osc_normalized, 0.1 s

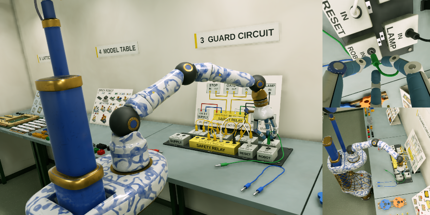R 624 -317 852, 11 -13 -99, 68 -72 17, 22, tips 0 -19 146, 16 9 147, -17 9 147. Base. Camera -554 -710 1322, 74 63 -24, 63 -77 -12

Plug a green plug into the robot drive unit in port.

[-0.006, 0.006, 0.006, 0.000, 0.000, 0.000, 0.75, 0.000, 0.008, 0.000, -0.013, -0.007, 0.000, 0.025, -0.007, -0.006, 0.000, 0.000, 0.000]
